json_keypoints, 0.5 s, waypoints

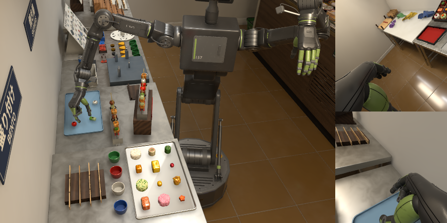R 318 -613 86, 24 34 -91, 82 -58 0, 35, tips 15 12 125, 15 81 125, 6 43 74, -10 40 66, -21 39 60. L 483 289 553, 0 0 -100, -100 0 0, 96, tips 15 12 123, 21 -106 124, 4 -106 125, -13 -107 122, -28 -104 102. Base. Camera 1566 -160 1161, -78 -2 -63, -5 100 3
{"right": {"points": [289.1, -654.0, 194.8, 296.0, -597.5, 85.7, 340.8, -629.0, 85.9], "thumb": [14.7, 12.4, 124.6], "index": [15.2, 80.9, 125.3], "middle": [6.1, 43.5, 74.0], "ring": [-9.5, 40.0, 66.0], "little": [-21.1, 38.9, 59.8]}, "left": {"points": [483.0, 288.9, 672.9, 424.6, 288.8, 553.0, 540.6, 288.8, 552.7], "thumb": [15.1, 12.0, 123.1], "index": [21.1, -105.7, 124.2], "middle": [4.0, -106.2, 125.3], "ring": [-12.5, -106.9, 121.5], "little": [-28.1, -104.4, 102.2]}, "base": [0.0, 0.0, 0.000]}

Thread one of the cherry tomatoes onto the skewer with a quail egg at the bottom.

{"right": {"points": [240.9, -699.0, 172.8, 270.2, -650.1, 63.8, 298.4, -696.9, 64.0], "thumb": [14.7, 12.5, 124.6], "index": [15.2, 80.9, 125.2], "middle": [6.1, 43.6, 73.7], "ring": [-9.6, 40.0, 65.8], "little": [-21.8, 39.9, 58.5]}, "left": {"points": [482.4, 289.4, 673.1, 424.1, 289.1, 553.3, 540.1, 289.1, 553.0]}, "base": [-0.1, 0.1, 0.000]}
